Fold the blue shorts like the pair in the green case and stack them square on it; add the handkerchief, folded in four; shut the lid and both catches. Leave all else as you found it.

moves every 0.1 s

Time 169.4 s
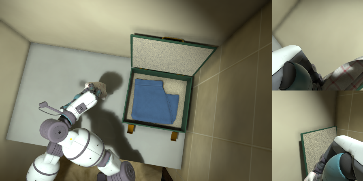C581 R447722288502580560591474532000t521548655i530565655m505561655e481761183 L426766272579521557559500419000t519448653i531439655m506439653e343787124

Le534516485
Le524510491
hold
hold
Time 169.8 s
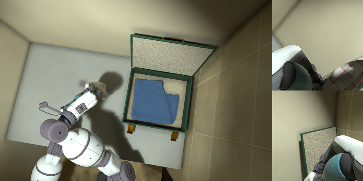C581 R447722288502580560591474532000t521548655i530565655m505561655e481761183 L426766272579521558559500419000t519448653i531439655m506439653e353791120

hold
R501501500499498499500 L497498502500501502500
R503502500499496497500 L495496504501502505500
R504504500499495496500 L492493506501503508500
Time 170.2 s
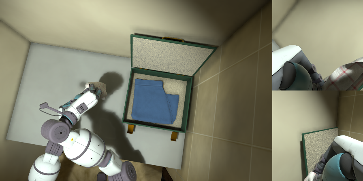C581 R448722288502581559589472536000t521548655i530565655m505561655e483761183 L425765273579524556557504418000t519448653i531439655m506439653e350790122

R505506501498493495500 L491492508501504510500
R505506501498492495500 L489490509501505511500
R505505500498492495500 L489490509501505511500
R505506500497492495500 L489491509501504511500
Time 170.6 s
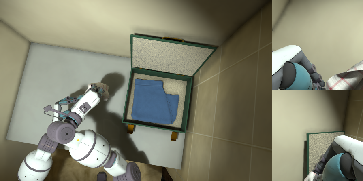C581 R450725288502582557582467546000t521548655i530565655m505561655e489763181 L420762277578536552551513415000t519448653i531439655m506439654e336782130

R505506500497491495500 L490491509501504511500
R506506500498491495500 L490490509501505511500
R506506500498492495500e519502498 L490490509501505512500
R505505500498492495500 L490491509501505512500
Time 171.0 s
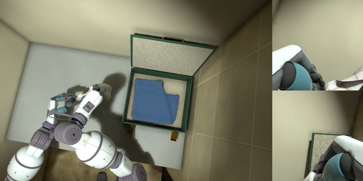C581 R452728288502584554573462557000t521548655i530565655m505561655e496764180 L416759280574548548542523412000t519447653i531439655m506439654e325772139

R505505500498492495500 L490491509501504511500
R505505500498492495500 L489490509501504511500
R505505500498492496500 L490491508501505511500
R505504500498493497500 L491492507501504509500
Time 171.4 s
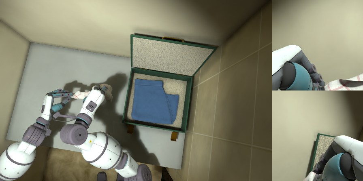C581 R454730288502586552563459566000t521548655i530565655m505561655e503765179 L411756284568558544532530410000t518447653i531439655m506438654e316761146

R503504500498495497500 L494495505501503506500
R502502500 L497497503
R501500500500499500500
R500499500
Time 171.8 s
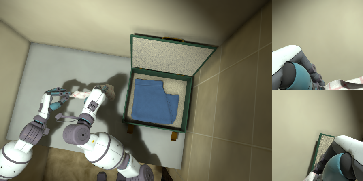C581 R455731288501586551560459569000t521548655i530565655m505561655e505765178 L410755285567560543530532410000t518447653i531439655m506438654e313757148

hold
hold
L501500500
Le507507498
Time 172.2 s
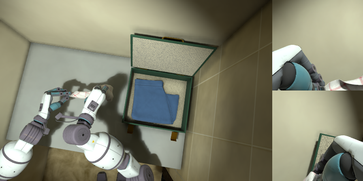C581 R455731288501586551560459569000t521548655i530565655m505561655e505765178 L410755285567560543530532410000t518447653i531439655m506438654e313757148

Le516518494
Le522525492
Le526527491
Le528526491
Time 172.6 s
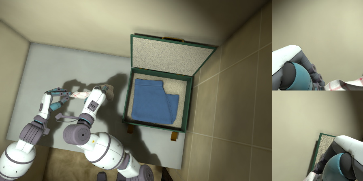C581 R455731288501586550560459569000t521548655i530565655m505561655e505765178 L410755285567560543529531410000t518447653i531439655m506438654e321766145

L500499500e530525492
Le533525492
Le529520493
hold
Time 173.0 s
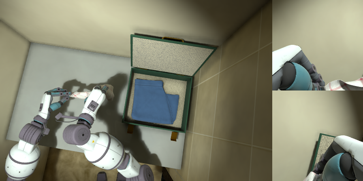C581 R455730288501586551560459569000t521548655i530565655m505561655e505765178 L410754285567560543529532410000t518447653i531439655m506438654e333775142

L500501500
hold
hold
hold
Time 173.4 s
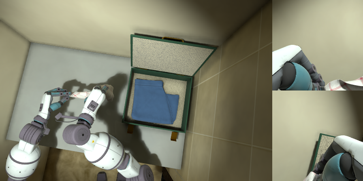C581 R454731288501586551560459569000t521548655i530565655m505561655e505765178 L410755285567560543530532410000t518447653i531439655m506438654e334776142

hold
hold
hold
R500502500500498499500 L499498502500501503500
R501503500499497497500 L497495504501502506500
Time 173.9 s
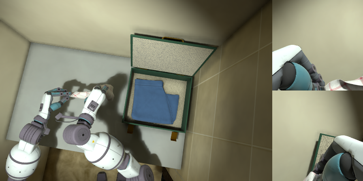C581 R454731288501586551559458569000t521548655i530565655m505561655e506765178 L410755285566561543529532410000t518447653i531439655m506438654e334775142

R502506500498495496500 L496492506501503508500
R501507500498492495500 L496492507501504510500
R501508500498491495500 L495491508501504511500
R502508500498492495500 L495490508501504511500
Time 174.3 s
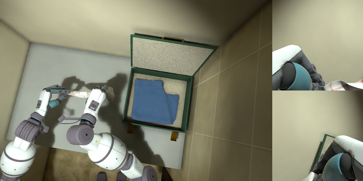C581 R455734288503587548549456576000t521548655i530565655m505561655e511765177 L408752288559569541520537409000t518447653i531439655m506438654e328769148

R502508500497492495500e516498499 L495490508501505512500
R502508500497492495500e517497499 L494491509501505512500
R502507501498492495500 L495491509501504511500
R502508501498492496500 L495490508502504511500t507470486
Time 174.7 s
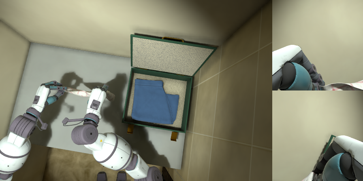C581 R456737288505589546536456582000t520548655i530565655m505561655e517764177 L405748292550578539507541409000t518447653i531439655m506438654e323760155

R502508500498491496500 L496491507502505511500
R501508499498491495500 L495491508501505511500m501510495
R502507500498492495500 L495490508501504511500
R502507500497492495500 L496491508501504511500
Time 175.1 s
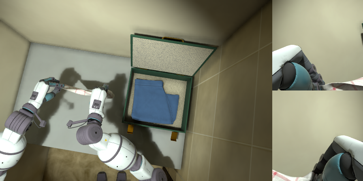C581 R457741288506590544522456587000t520548655i530565655m505561655e523763175 L403745295539584537494543410000t518446653i531439655m505438654e320752161

R501507500498493496500 L496493506501504509500
R501505500499495498500 L497495505501503507500
R500502500499498499500 L498497502
hold
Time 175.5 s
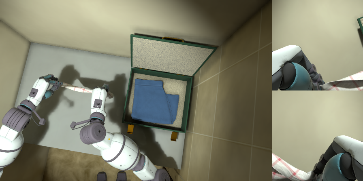C581 R457743288507591542514458589000t520548654i530565655m505561655e526763175 L401743297531587537486543411000t518446653i531439655m505438654e318747165

hold
hold
hold
hold
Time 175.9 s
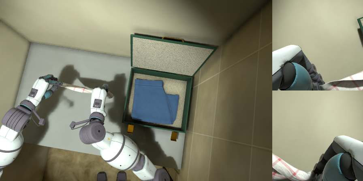C581 R457743288507591542514458589000t520548654i530565655m505561655e526762175 L401743297532587537486543411000t518446653i531439655m505438654e318747165

hold
hold
hold
hold
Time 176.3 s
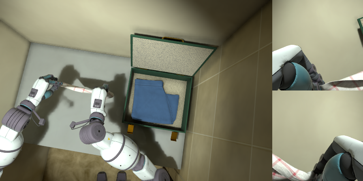C581 R457743288507591542514458589000t520548654i530565655m505561655e526762175 L401743297532587537486543411000t518446653i531439655m505438654e318747165

hold
hold
hold
hold
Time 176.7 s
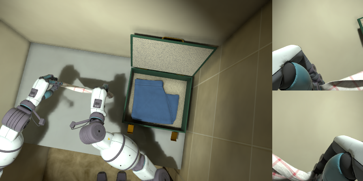C581 R457743288507591542514458589000t520548654i530565655m505561655e526762175 L401743297532587537486543411000t518446653i531439655m505438654e318747165

hold
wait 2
R500501500500501498500 L500501500
R499502500499502495500 L499503500
R498503500498503492500 L498505500501501499500
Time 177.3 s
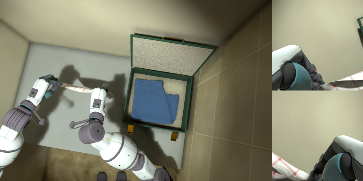C581 R457743288509590542514457589000t520548654i530565655m505561655e525762176 L401743297532587537486543411000t518446653i531439655m505438654e318748165

R498504500498505489500 L497505501501501498500
R498505500498505488500 L497506501501501498500
R498504501498505488500 L498506500502501498500
R498505501498506489500e491491512 L498506500
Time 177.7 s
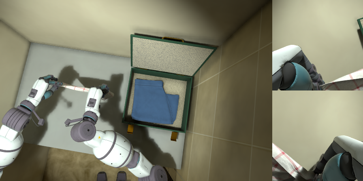C581 R457745288528588538513458590000t520548654i530565655m505561655e521759180 L400745297535586538486545412000t518446653i531439655m505438654e317749162

R498504500498506489500 L498506500501500499500
R498504500498505488500 L498505500501501498500
R498504501498505488500 L498506500502501498500
R498505501498505489500 L497506500502501498500
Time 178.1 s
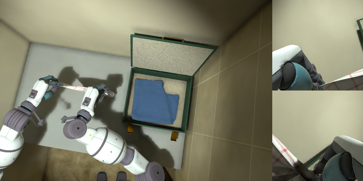C581 R457747288545583533514457589000t520548654i530565655m505561655e517756184 L400748297537584539486547413000t518446653i531439654m505438654e317750160

R498505500498505489500 L498506500501501498500
R498505500498505488500 L498506500501501498500
R499505501498505489500 L498505500
R499505501498505491500 L498505500501500499500
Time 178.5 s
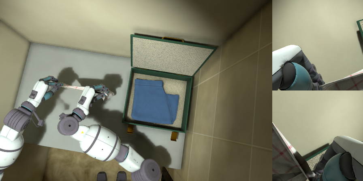C581 R457748288560575527513458590000t520548654i530565656m505561655e512753188 L399750297540583540486548414000t518446653i531439654m505438654e316752159

R499502501499503493500 L498503500501500499500
R500502500
hold
hold
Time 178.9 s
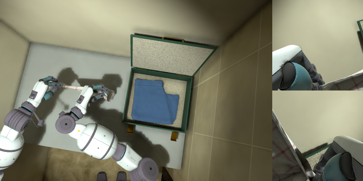C581 R457749288566571524513457590000t520548654i530565656m505561655e510752189 L399751297540582541487549414000t518446653i531439654m505438654e316752158

hold
hold
hold
hold
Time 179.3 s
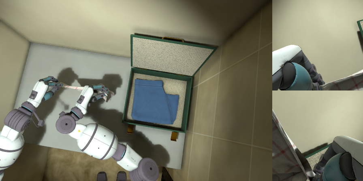C581 R457749288566571524513457590000t520548654i530565656m505561655e510752189 L399751297540582541487549414000t518446653i531439654m505438654e316752158

hold
L500500500
hold
hold
